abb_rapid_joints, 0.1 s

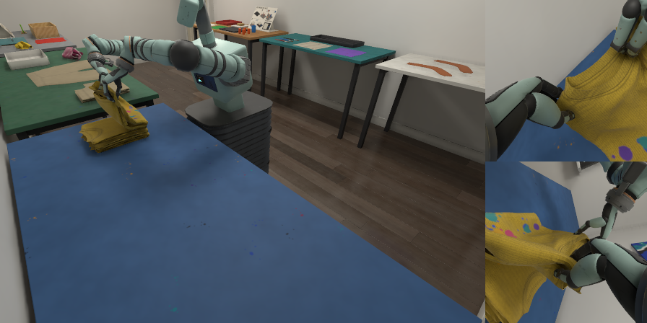R joints 84 70 -49 104 127 -64 -37, 563 -119 197, 43 18 -88, -13 98 14, 0, tips 18 37 103, 15 52 106, 3 47 105. L joints 120 47 -81 107 101 -103 124, 549 21 202, 7 0 -100, -100 -7 -7, 0, tips 10 -37 103, 20 -46 104, 2 -49 105. Torso joints 150. Base. Camera 792 1080 582, -52 -63 -57, -77 64 0
T_ROB_R: MoveAbsJ [84.0,69.6,-48.8,104.0,127.3,-63.7,-37.2], vmax, fine, tool0;
T_ROB_R: g_MoveTo 0.0;
T_ROB_R: Set_thumb [18.3,37.0,102.9];
T_ROB_R: Set_index [14.9,51.5,105.6];
T_ROB_R: Set_middle [2.7,46.5,104.6];
T_ROB_L: MoveAbsJ [120.3,47.4,-80.8,106.9,101.3,-102.6,123.8], vmax, fine, tool0;
T_ROB_L: g_MoveTo 0.0;
T_ROB_L: Set_thumb [10.2,-36.5,102.6];
T_ROB_L: Set_index [19.9,-45.8,104.4];
T_ROB_L: Set_middle [2.2,-48.9,105.3];
Set_torso [150.1];
Set_base [0.0,0.0,0.0];

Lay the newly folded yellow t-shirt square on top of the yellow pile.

T_ROB_R: MoveAbsJ [84.0,68.4,-49.2,102.0,127.9,-64.5,-38.0], vmax, fine, tool0;
T_ROB_R: Set_thumb [17.3,61.0,88.9];
T_ROB_R: Set_index [16.8,30.3,96.3];
T_ROB_R: Set_middle [4.2,38.2,99.7];
T_ROB_L: MoveAbsJ [119.4,47.0,-80.8,105.8,100.1,-101.9,122.8], vmax, fine, tool0;
T_ROB_L: Set_thumb [16.6,-61.0,89.5];
T_ROB_L: Set_index [16.1,-29.4,95.8];
T_ROB_L: Set_middle [4.4,-39.0,100.5];
Set_base [0.0,0.1,0.0];
